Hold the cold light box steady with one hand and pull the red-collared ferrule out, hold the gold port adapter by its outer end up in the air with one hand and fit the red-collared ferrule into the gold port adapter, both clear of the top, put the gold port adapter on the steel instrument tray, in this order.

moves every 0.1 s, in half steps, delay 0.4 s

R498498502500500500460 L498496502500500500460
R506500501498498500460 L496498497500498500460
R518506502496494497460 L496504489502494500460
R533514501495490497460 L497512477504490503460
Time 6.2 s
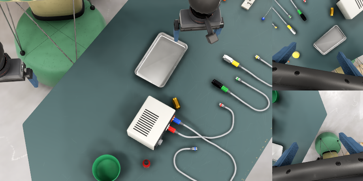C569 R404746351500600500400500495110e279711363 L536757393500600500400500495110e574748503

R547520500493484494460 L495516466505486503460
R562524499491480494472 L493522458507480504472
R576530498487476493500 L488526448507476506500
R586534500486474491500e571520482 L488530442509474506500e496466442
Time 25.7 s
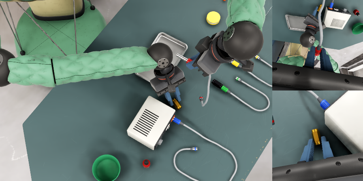C569 R523820361527586458413503451021e384752370 L529736362458589517445489417014e567704477

hold
hold
hold
hold
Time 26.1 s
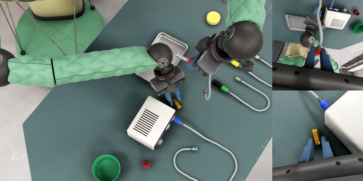C569 R523820361527586458413503451021e384752370 L529736362458589517445489417014e567704477

hold
hold
hold
hold
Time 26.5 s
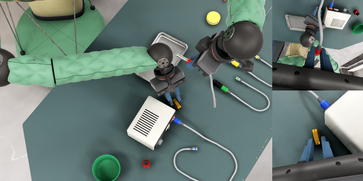C569 R523820361527586458413503451021e384752370 L529736362458589517445489417014e567704477

hold
hold
hold
hold
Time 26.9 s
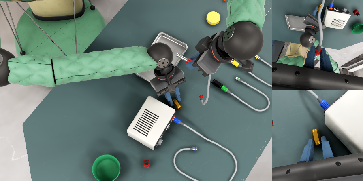C569 R523820361527586458413503451021e384752370 L529736362458589517445489417014e567704477

hold
hold
hold
hold
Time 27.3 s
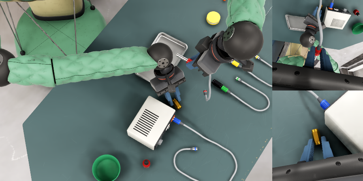C569 R523820361527586458413503451021e384752370 L529736362458589517445489417014e567704477

hold
hold
hold
hold
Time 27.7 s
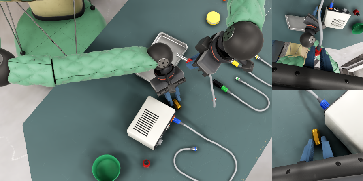C569 R523820361527586458413503451021e384752370 L529736362458589517445489417014e567704477

hold
hold
hold
hold
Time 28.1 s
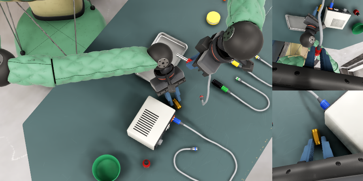C569 R523820361527586458413503451021e384752370 L529736362458589517445489417014e567704477

hold
hold
hold
hold
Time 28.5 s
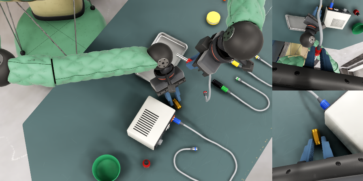C569 R523820361527586458413503451021e384752370 L529736362458589517445489417014e567704477

hold
hold
hold
hold
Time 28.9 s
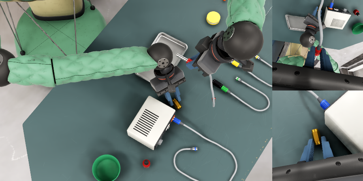C569 R523820361527586458413503451021e384752370 L529736362458589517445489417014e567704477

hold
R498484502 L500510500500502500500
R498470502 L500528498
R498456502 L503546496500504498500
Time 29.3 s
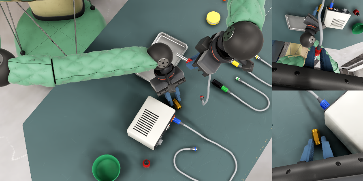C569 R523820361527586458413503451021e384752370 L529736362458589517445489417014e567704477

R495444505500496500500 L506558493503504496500
R489438514500490500500 L508574491503504496500
R483440523500484502500 L508586489503506496500
R480446528498478502500e480488490 L510594490505506497500
